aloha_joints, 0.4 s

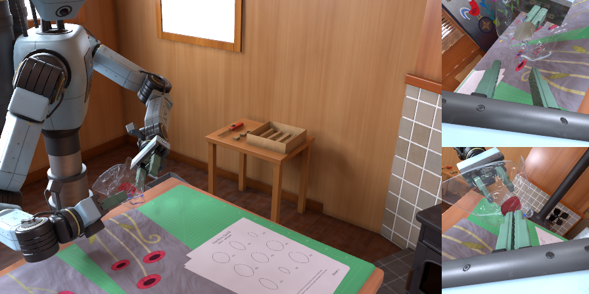R joints -25 13 67 108 -58 97 -116, 209 -440 116, 73 68 1, 50 -54 68, 2. L joints 61 -8 -98 84 -139 2 -27, 266 -336 107, -10 -99 -13, -66 16 -73, 44. Torso joints 309. Camera 311 -1371 661, 13 90 -42, 99 -13 1
[1.056, -0.141, -1.714, 1.474, -2.431, 0.028, -0.473, 0.40, -0.440, 0.220, 1.162, 1.893, -1.013, 1.698, -2.026, 0.02, 0.309]

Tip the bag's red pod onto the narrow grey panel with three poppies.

[0.934, -0.063, -1.458, 1.733, -2.424, 0.527, -0.263, 0.40, -0.489, 0.099, 1.159, 2.042, -1.135, 1.442, -1.726, 0.00, 0.309]
